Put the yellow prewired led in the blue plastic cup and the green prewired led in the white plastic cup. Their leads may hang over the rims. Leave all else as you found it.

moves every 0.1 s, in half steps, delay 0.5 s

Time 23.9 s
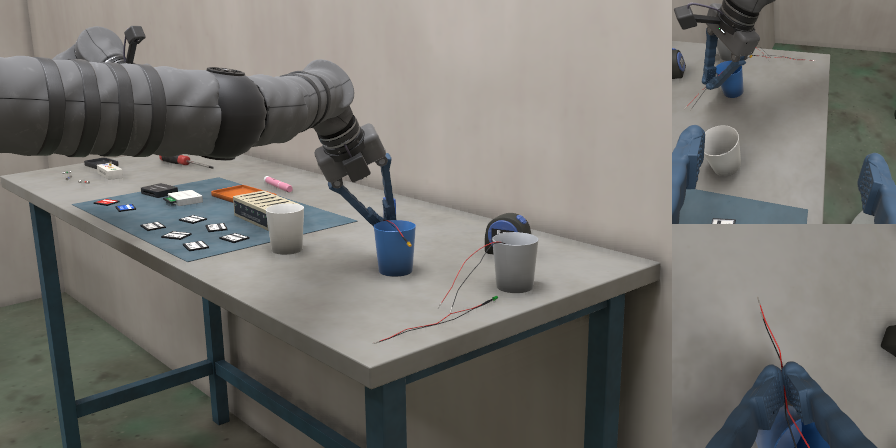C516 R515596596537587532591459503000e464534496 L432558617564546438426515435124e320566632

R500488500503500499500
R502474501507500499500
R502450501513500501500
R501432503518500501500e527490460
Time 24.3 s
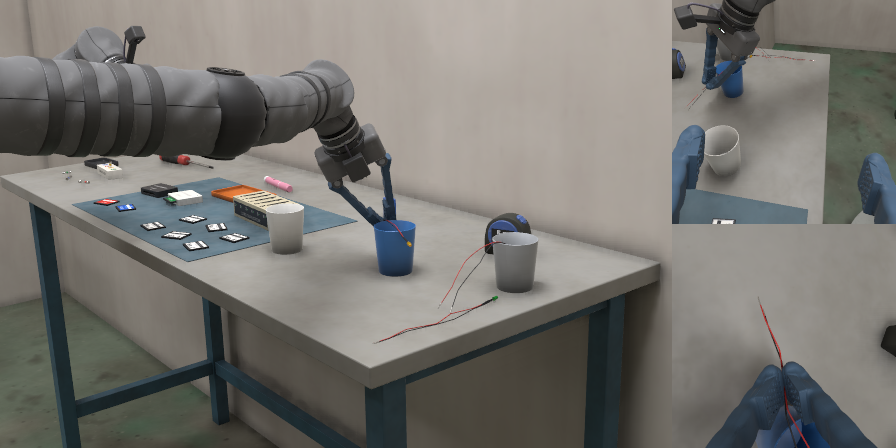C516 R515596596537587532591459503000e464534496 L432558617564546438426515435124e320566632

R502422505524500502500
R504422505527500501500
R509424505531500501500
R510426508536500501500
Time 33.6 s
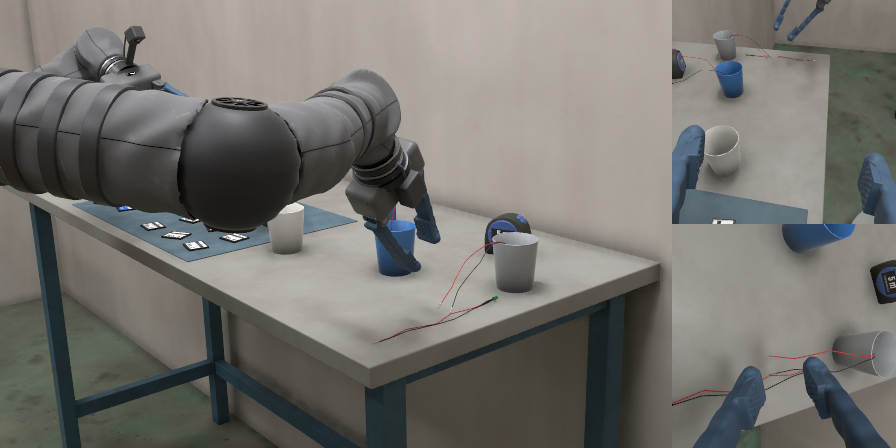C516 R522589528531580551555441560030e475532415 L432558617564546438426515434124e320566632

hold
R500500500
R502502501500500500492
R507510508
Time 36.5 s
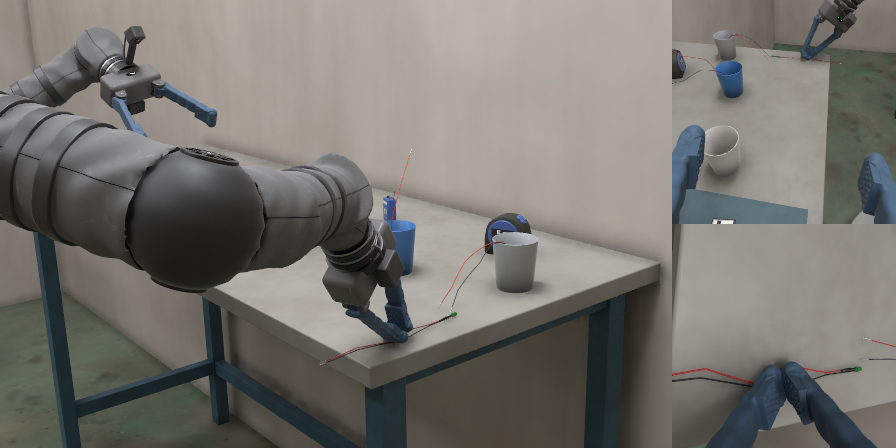C516 R511609513532581548545442568000e469539403 L432558617564546438426515435124e320566632

R486478488501504503500
R491464491503510506510
R492468493513528518508
R494480494520544529510
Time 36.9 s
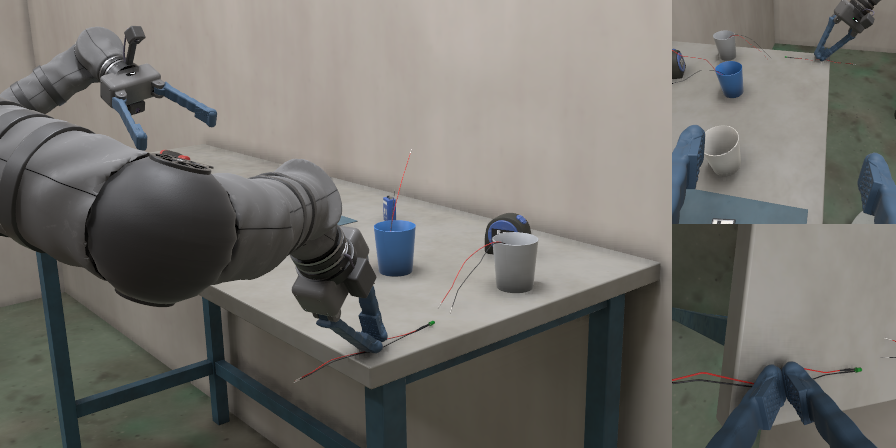C516 R504609508532582548545442568000e465539396 L432558617564546438426515434124e320566632

R493494492527558538500
R491496491530566541515
R490498490531568544500
R488498489532568545507e481512480
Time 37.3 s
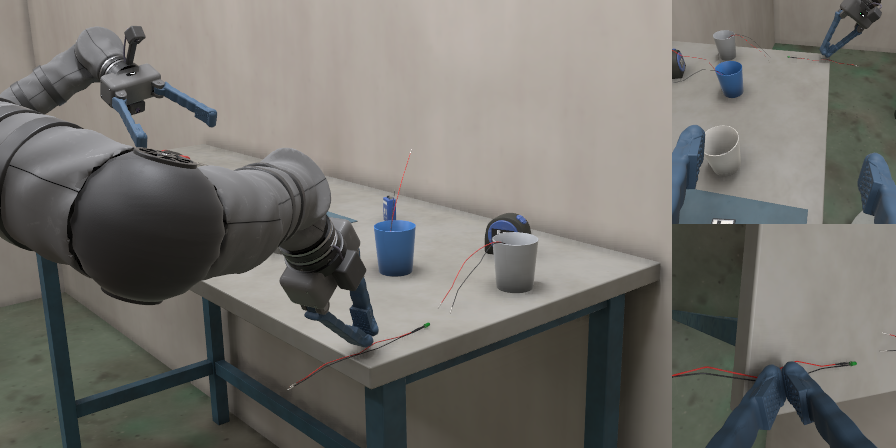C516 R502604506532582548552442563000e464537394 L432558617564546438426515435124e320566632

R488498489533568543500
R488498489533568543505
R490498490531568544500
R491498488531570544505
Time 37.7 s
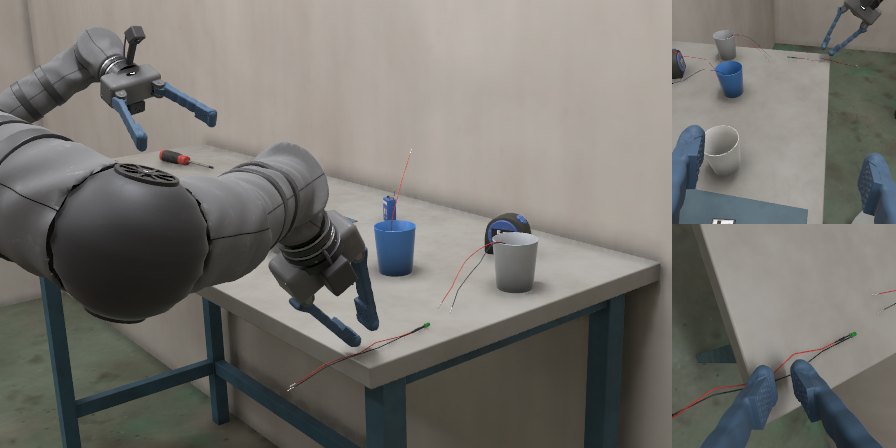C516 R500603504530581551584452526015e461540391 L432558617564546438426515435124e320566632

R489500487531570544500
R489500487531568542504
R490500490531564540500
R491498491528558536500
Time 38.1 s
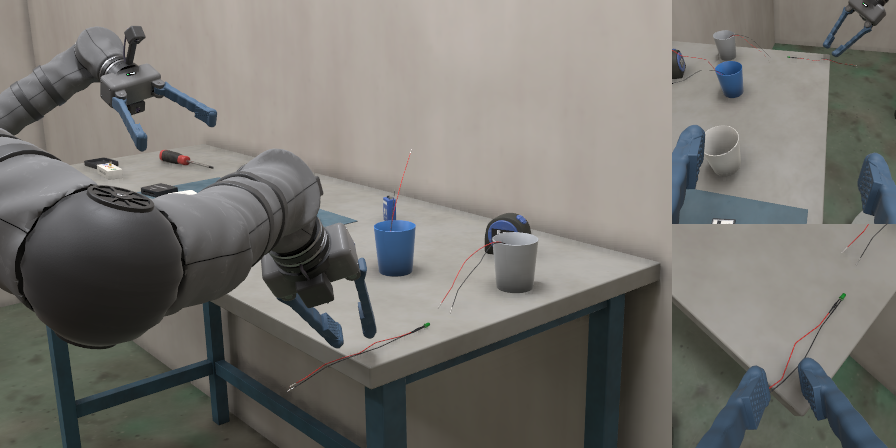C516 R498603502531579554595477479025e457543387 L432558617564546438426515435124e320566632

R493498492520544529500
R496498495514530519500
R498500499508516511500
R498502499503508504503
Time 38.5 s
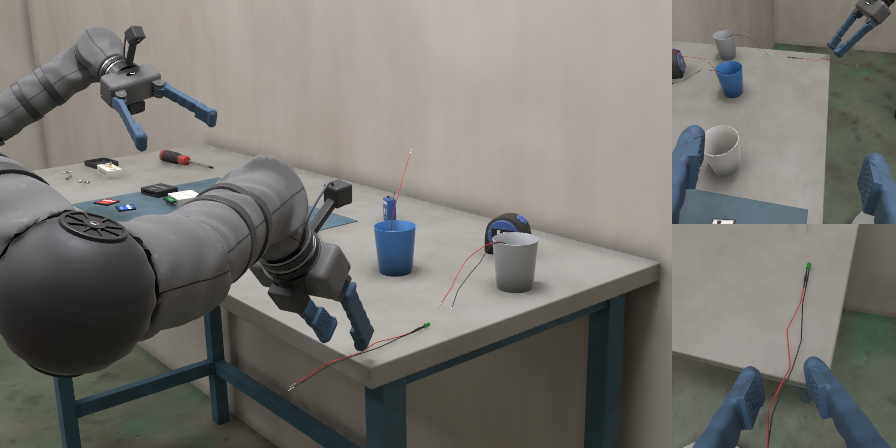C516 R496603500533577555579509440034e453546384 L432558617564546438426515435124e320566632

R500500500500502500503
R500500500500500500503
R500500500500500500503
hold
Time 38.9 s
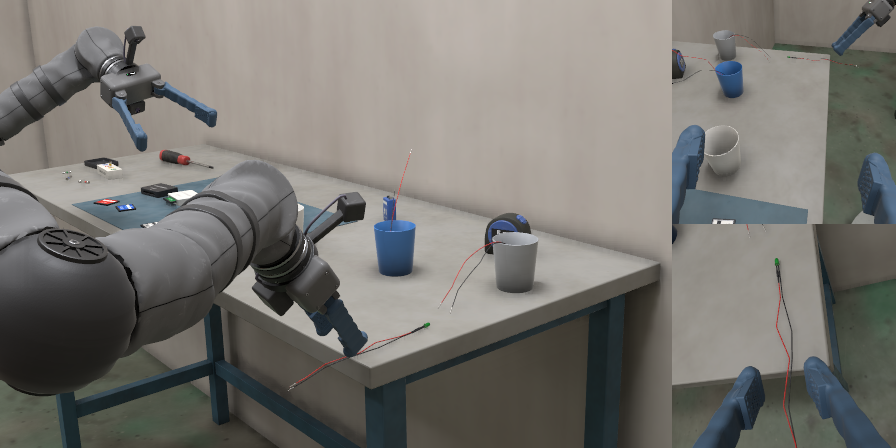C516 R495602499534576556561527426034e451547382 L432558617564546438426515435124e320566632

hold
hold
hold
hold
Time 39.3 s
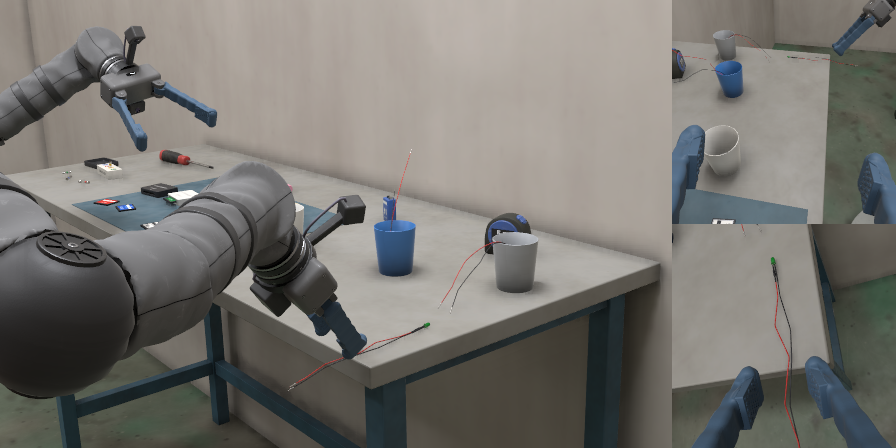C516 R495602499535576556560527425037e450547382 L432558617564546438426515435124e320566632

hold
R497508501500500500497
R494520503500500500494
R490532506
R487540507500500500497e499514506
R487542507
R489540508
R492534507
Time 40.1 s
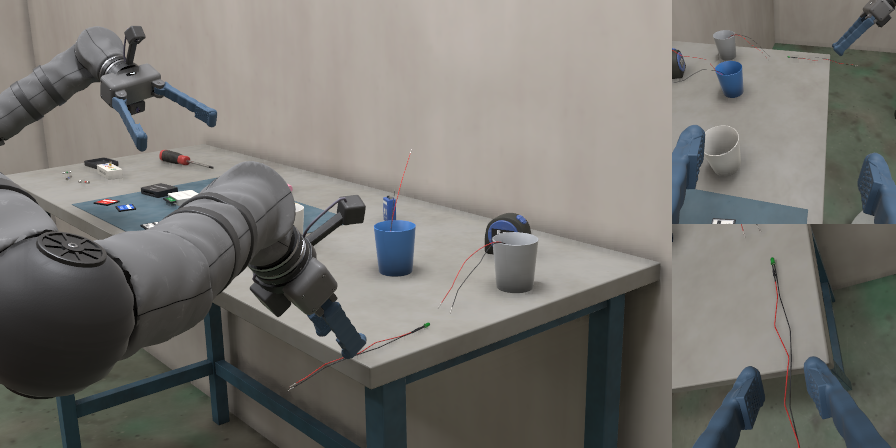C516 R495603499535576555560527425031e450548382 L432558617564546438426515435124e320566632

R494528506
R496516503
R499506502500500500497
hold
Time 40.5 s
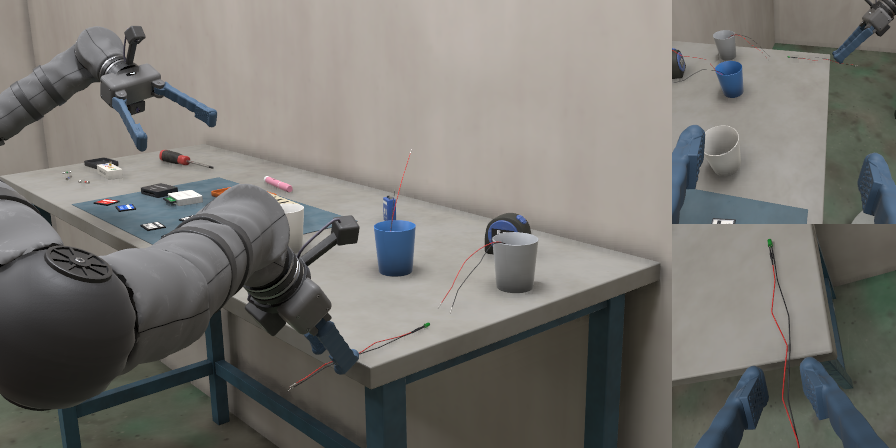C516 R493610500535576555560527425028e450551384 L432558617564546438426515435124e320566632

R500500500500500500472
hold
hold
hold
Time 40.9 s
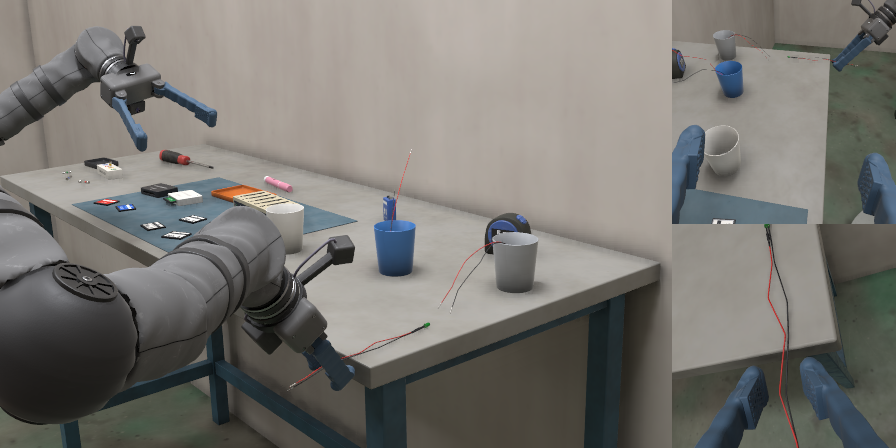C516 R492615501535576556561527425028e450553384 L432558617564546438426515435124e320566632

hold
hold
hold
hold
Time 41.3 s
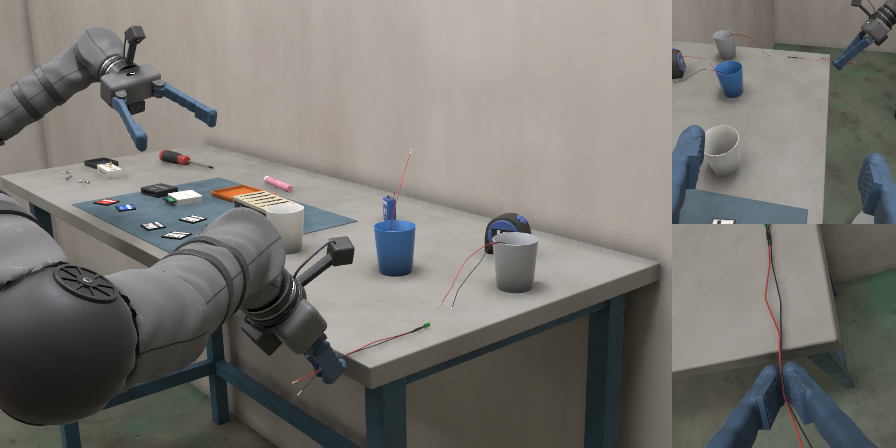C516 R492615501535576556561527425000e450553384 L432558617564546438426515435124e320566632

hold
hold
hold
hold
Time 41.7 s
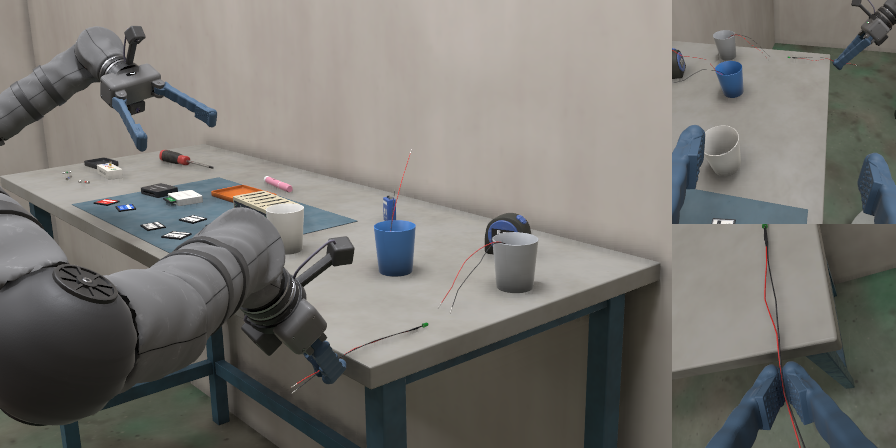C516 R492615501535576556561527425000e450553384 L432558617564546438426515435124e320566632

hold
R500488500
R500474500
R501452503
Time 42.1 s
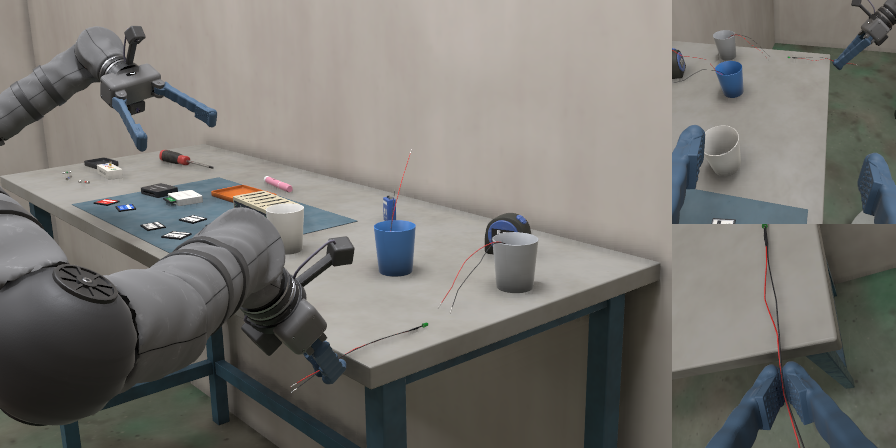C516 R492615501535576556561527425000e450553384 L432558617564546438426515435124e320566632

R502434505
R502414513496496500500
R505400521489492499500
R504388530487490499500
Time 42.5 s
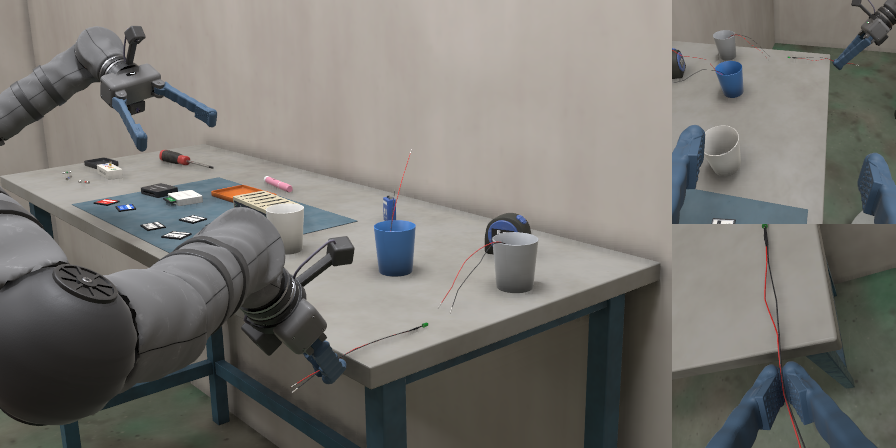C516 R492613501535576556560527425000e450553384 L432558617564546438426515435124e320566632

R503384536484488500500e561454554
R498388549482488499500e570450572
R492396564483488498500
R482414583486488497500
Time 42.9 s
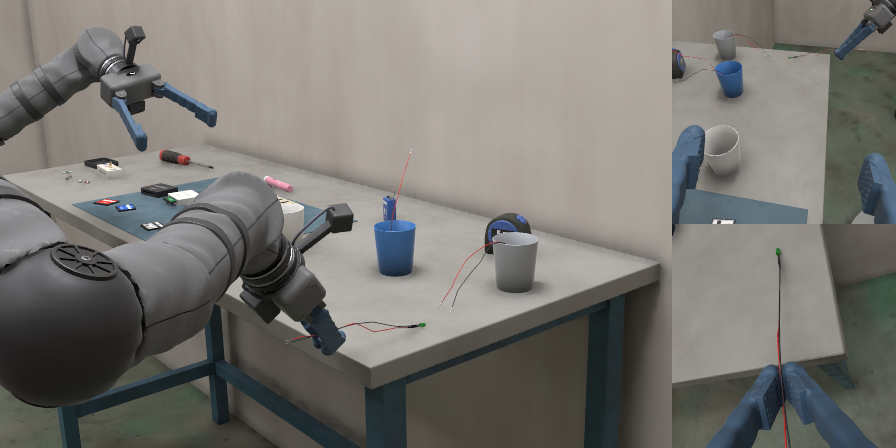C516 R492601502534576555561526425000e454548386 L432558617564546438426515435124e320566632

R472434596489488499500
R464456611492488498500
R460472615492488498500
R458478618493490496500
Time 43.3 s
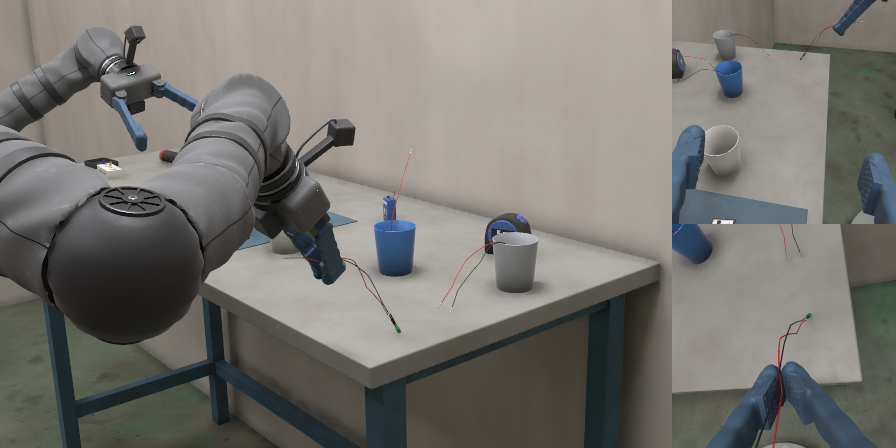C516 R492580510531581549567518428000e466540398 L432558617564546438426515435124e321566632

R458482618495490497500
R458482618495490497500
R456482617495490497500
R456482617495490497500
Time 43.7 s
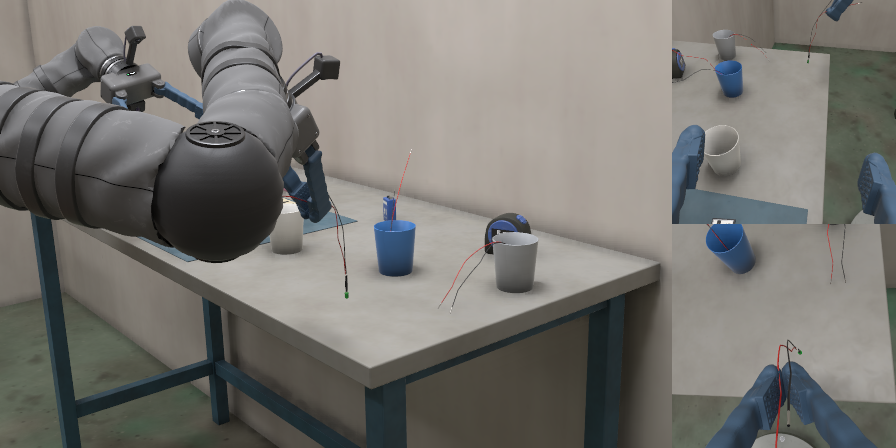C516 R487569528529584546572512432000e477534420 L432558617563547438426515435124e321566632

R455482619495490497500
R458482618495490497500
R458482618495490497500
R457484616495490497500
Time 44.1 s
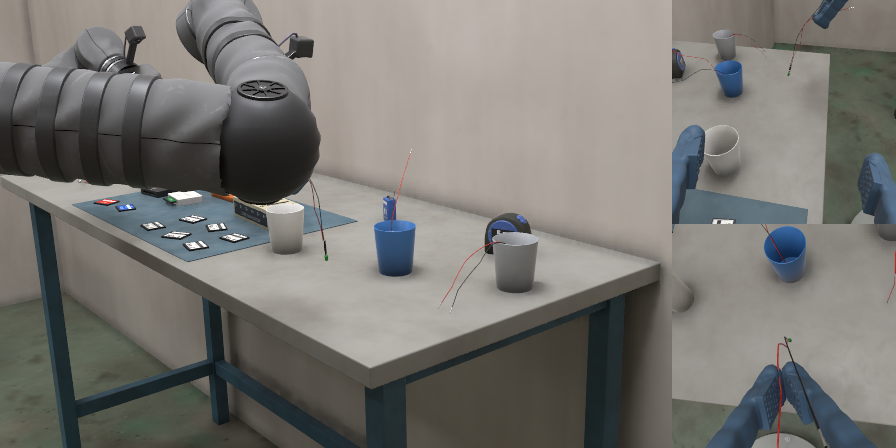C516 R480566549527586544577508437000e481529445 L432558617563547438426515435124e321566632

R459484612496490495500e464456608
R465486597497490496500
R472486580497492496500
R479490559
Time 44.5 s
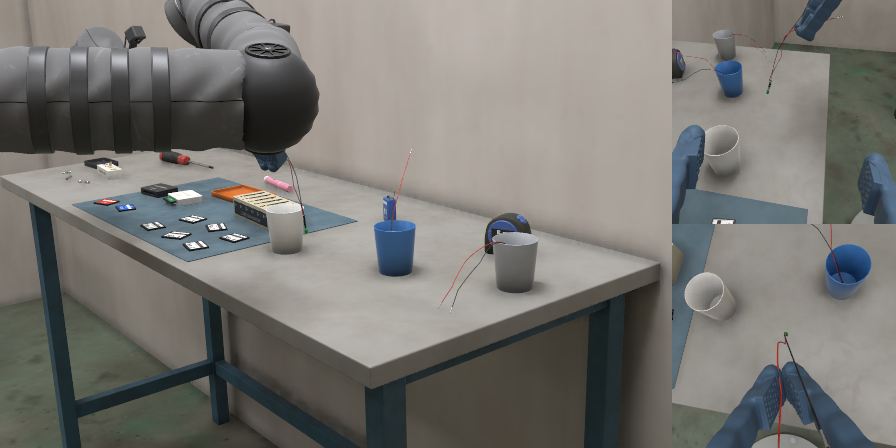C516 R472562571526587542581504441000e478523469 L432558617563547438426515435124e321566632

R485494540500496500500
R493496521
hold
hold
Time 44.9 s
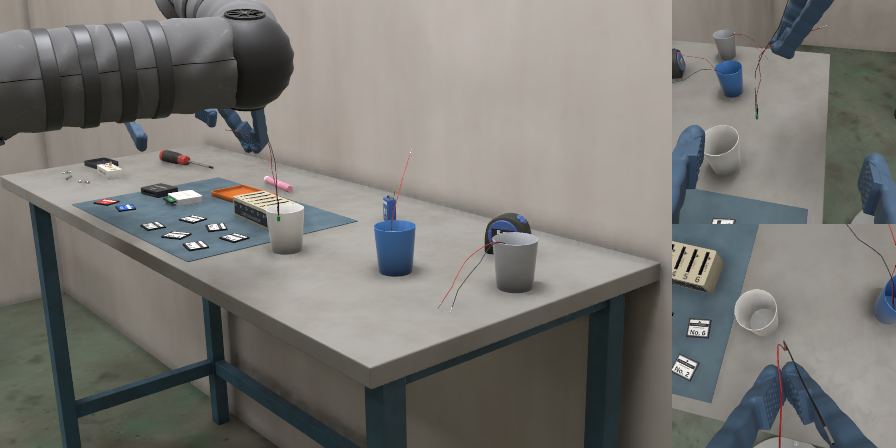C516 R464560590525588540584501446000e471516487 L432558617564546438426515435124e320566632

hold
hold
hold
hold
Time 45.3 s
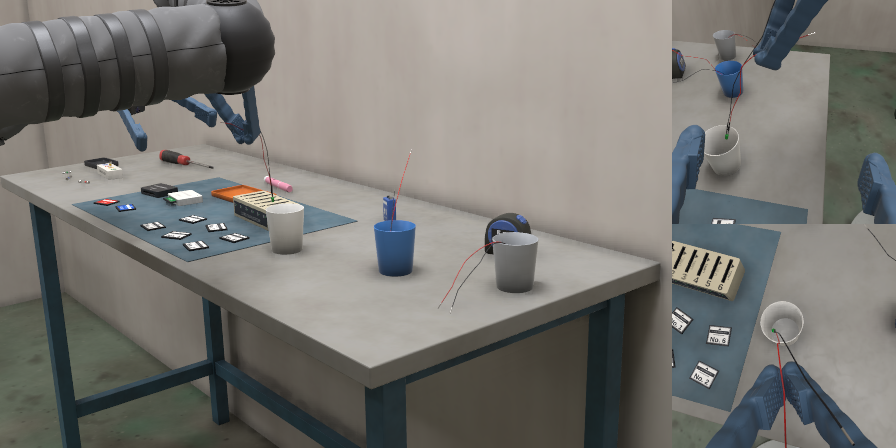C516 R462559597524588540585500448000e468515492 L432558617564546438426515435124e320566632

hold
hold
hold
hold
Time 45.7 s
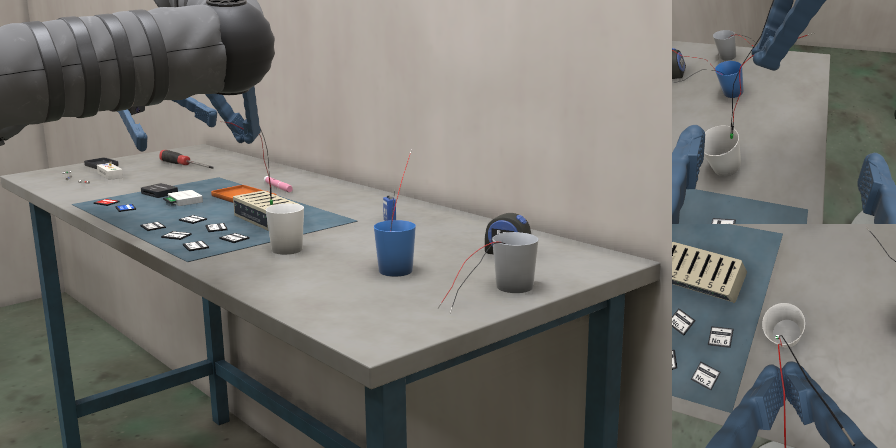C516 R462559597524588540585500448000e468515492 L432558617564546438426515435124e320566632

hold
hold
hold
hold
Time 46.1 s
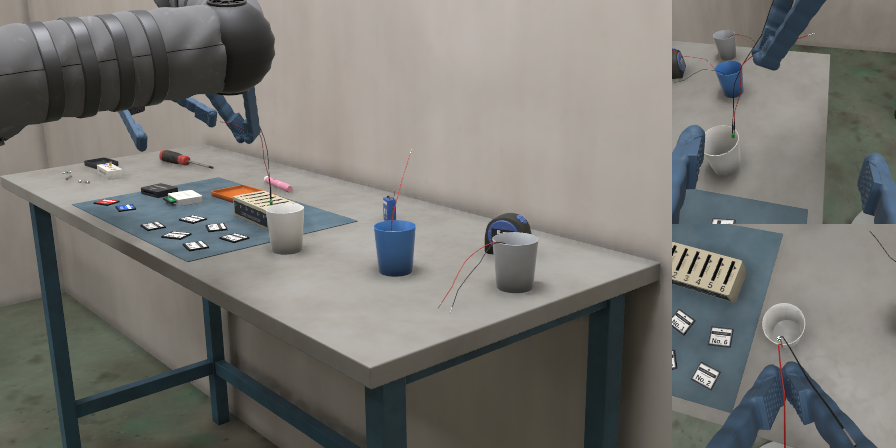C516 R462559597524588540585500448000e468515492 L432558617564546438426515435124e320566632

hold
hold
hold
hold
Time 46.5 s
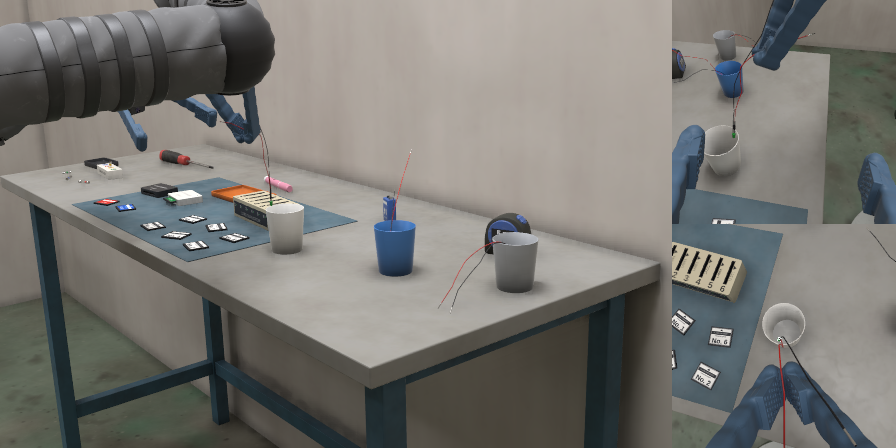C516 R462559597524588540585500448000e468515492 L432558617564546438426515435124e320566632

hold
hold
hold
hold
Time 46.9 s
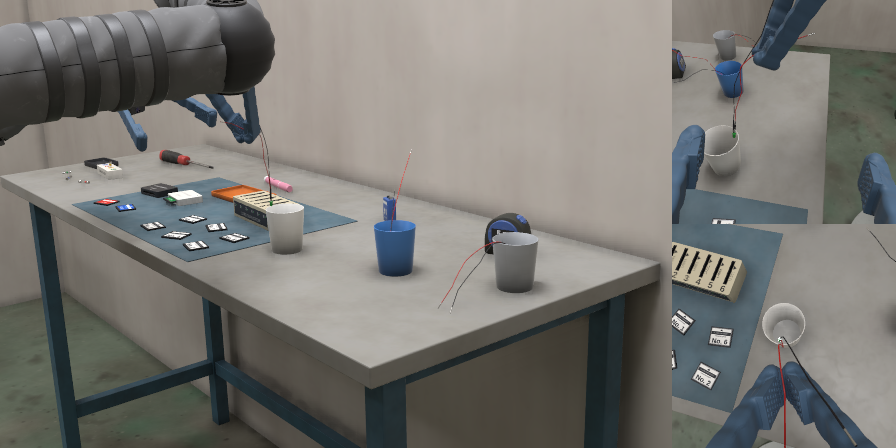C516 R462559597524588540585500448000e468515492 L432558617564546438426515435124e320566632

hold
hold
hold
hold
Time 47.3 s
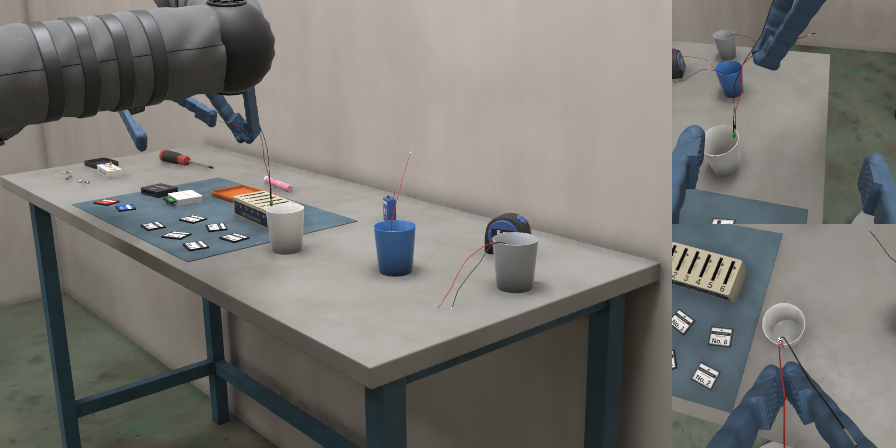C516 R462559597524588540585500448000e468515492 L432558617564546438426515435124e320566632

hold
hold
hold
hold
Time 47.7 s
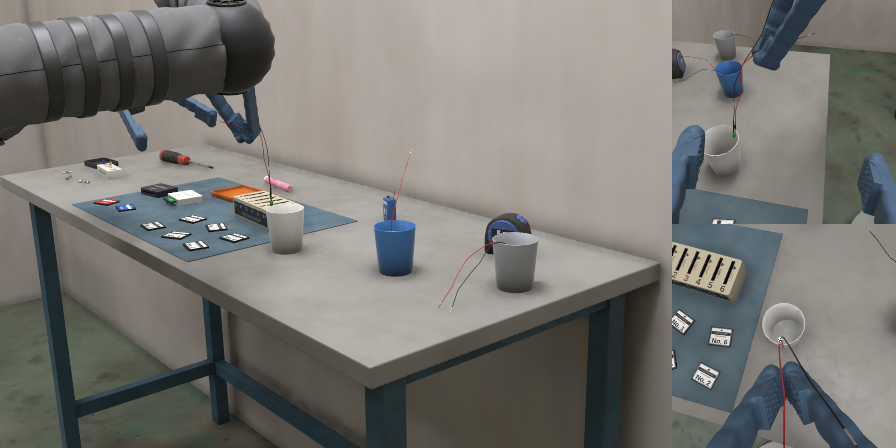C516 R462559597524588540585500448000e468515492 L432558617564546438426515435124e320566632

hold
hold
hold
hold
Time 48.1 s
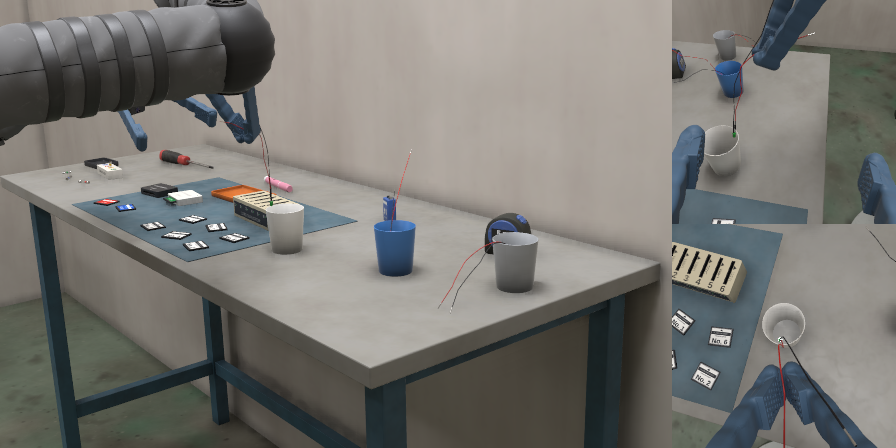C516 R462559597524588540585500448000e468515492 L432558617564546438426515435124e320566632

R509504509
R520508518
R528518524
R530526528
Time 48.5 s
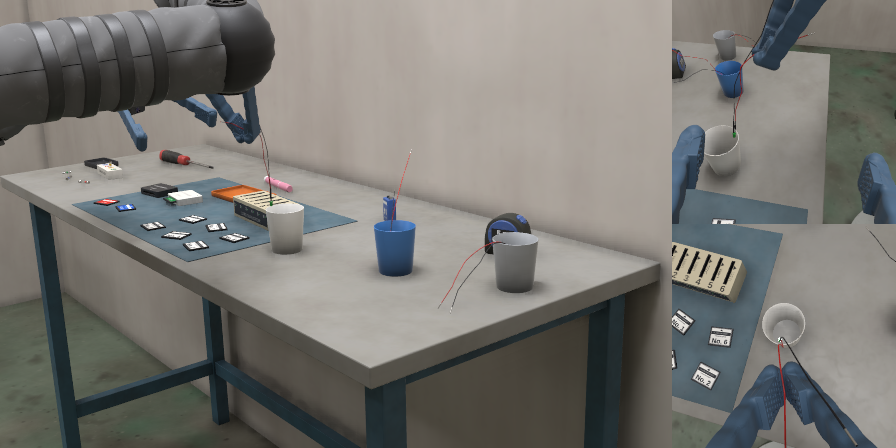C516 R462559597524588540585500448000e468515492 L432558617564546438426515435124e320566632

R523540524
R514554519
R507560516501500498500
R508558511
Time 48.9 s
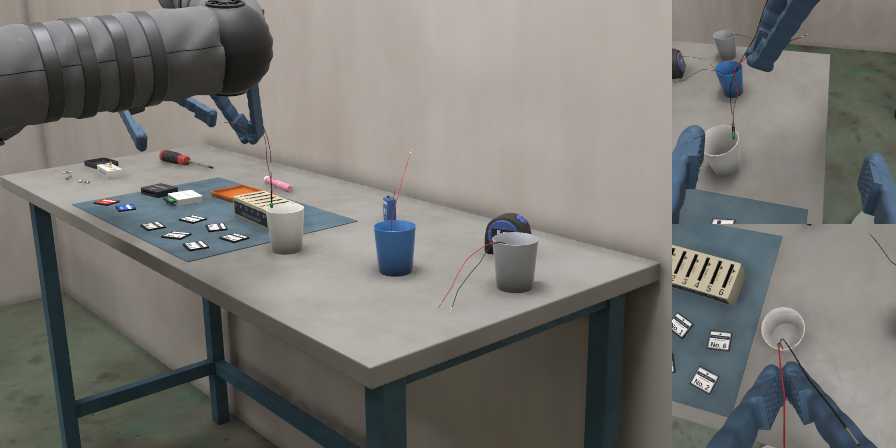C516 R465560600524588540585500448000e467516493 L432558617564546438426515435124e320566632

R504552509
R503544506
R500540500e501508498
R496534491
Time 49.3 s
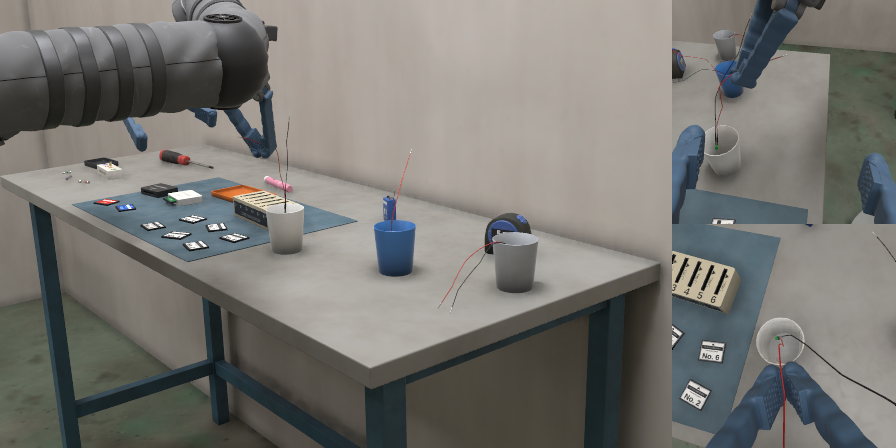C516 R468569604524588540585500448000e466521496 L432558617564546438426515435124e320566632

R492528482
R488524475
R488522473
R488518475
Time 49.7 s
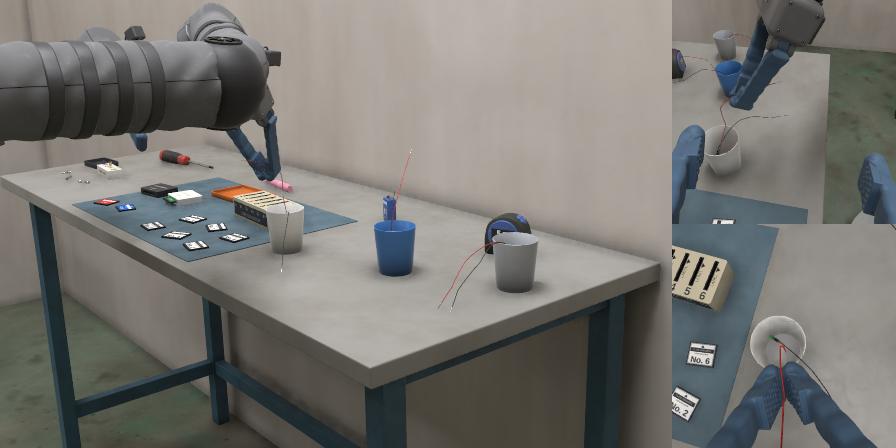C516 R469577605525588540585500448000e465526496 L432558617564546438426515435124e320566632

R494512483
hold
hold
hold
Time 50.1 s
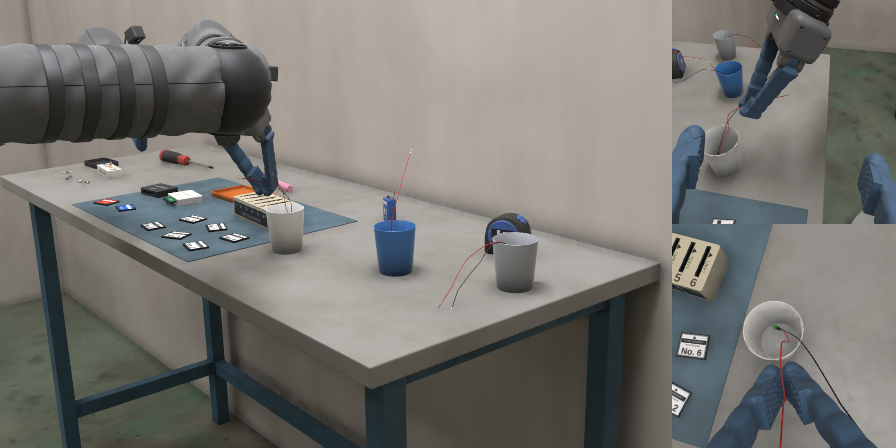C516 R467582601525588540585500448000e467528493 L432558617564546438426515435124e320566632

hold
hold
hold
hold
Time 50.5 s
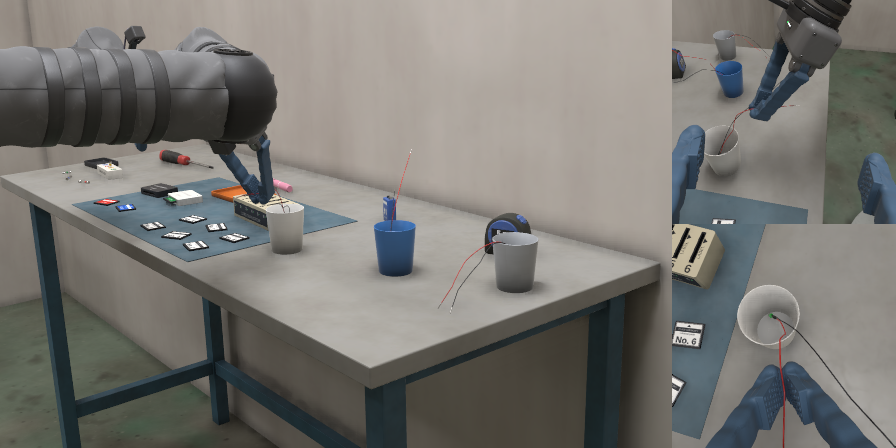C516 R466584599525588540585500448000e468528491 L432558617564546438426515435124e320566632

hold
hold
hold
hold
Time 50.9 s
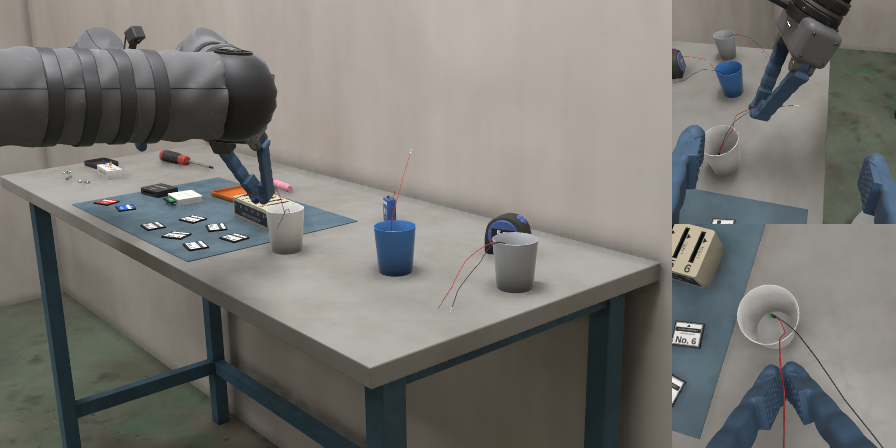C516 R466584599525588540585500448000e468528491 L432558617564546438426515435124e320566632

hold
hold
hold
hold
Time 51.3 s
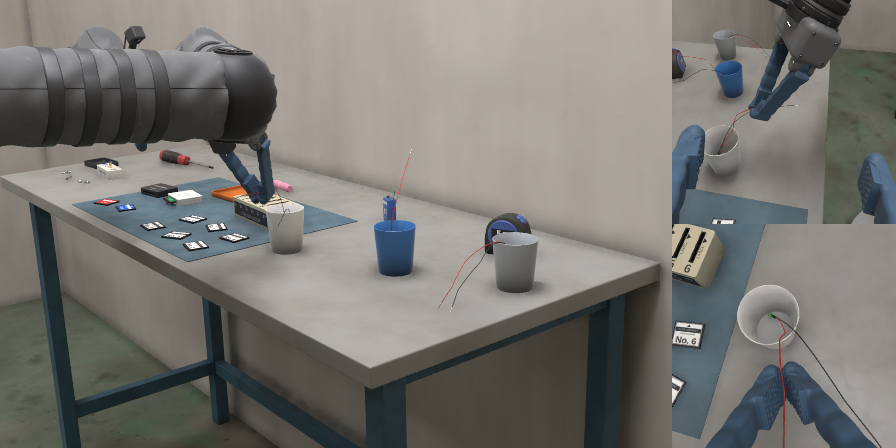C516 R466584599525588540585500448000e468528491 L432558617564546438426515435124e320566632

hold
hold
hold
hold
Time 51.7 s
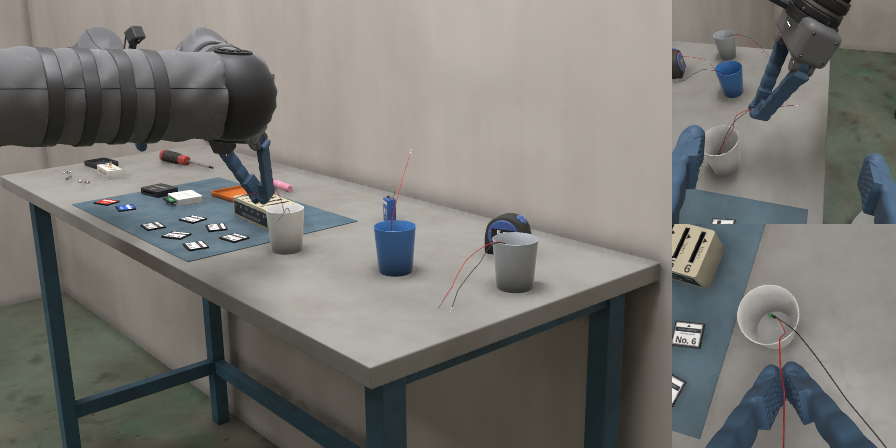C516 R466584599525588540585500448000e468528491 L432558617564546438426515435124e320566632

hold
hold
hold
R500500500500500500540
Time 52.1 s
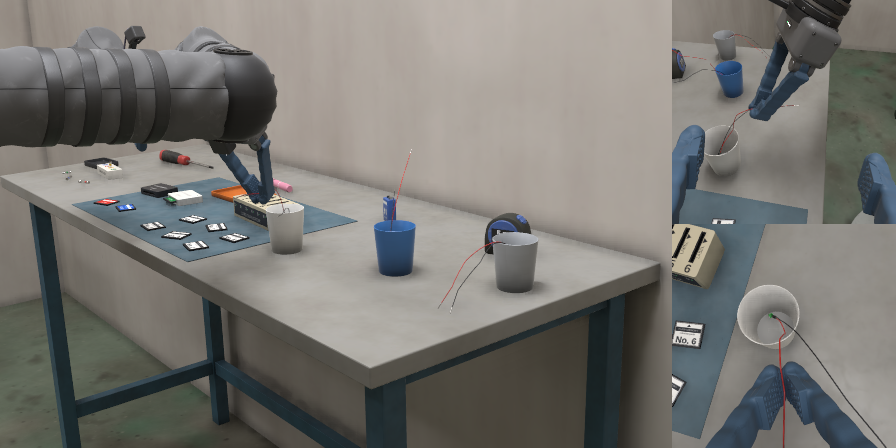C516 R466584599525588540585500448000e468528491 L432558617564546438426515435124e320566632

hold
hold
hold
hold
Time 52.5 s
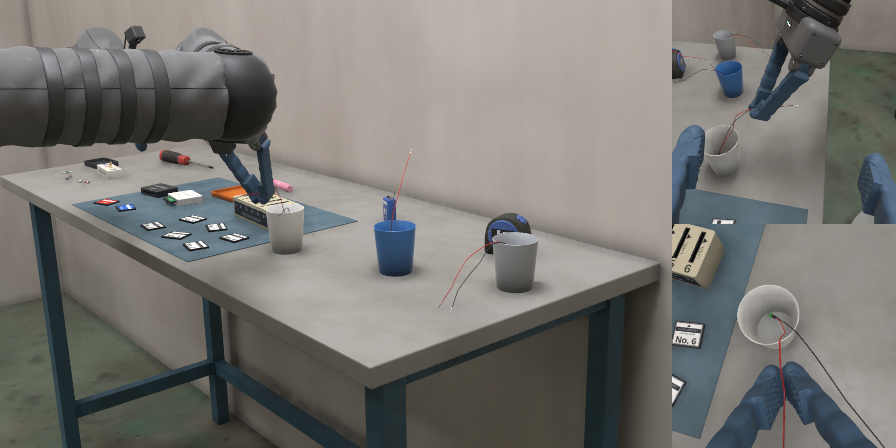C516 R466584599525588540585500448000e468528491 L432558617564546438426515435124e320566632

hold
hold
R497490496
R495476493504500497512
